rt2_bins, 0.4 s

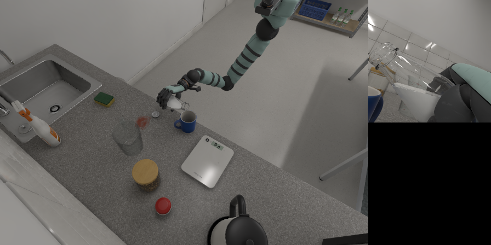R 598 -218 1003, 81 10 -58, 58 -29 76, 39, tips 19 12 123, 23 71 124, 5 61 129, -13 68 121, -35 78 109. Base. Camera 1064 196 1758, -48 -32 -82, -57 82 1

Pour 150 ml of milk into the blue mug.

0 130 125 126 110 130 128 190 128 128 128 128 128 128 128 128 128 128 128 128 128 128 128 128 128 128
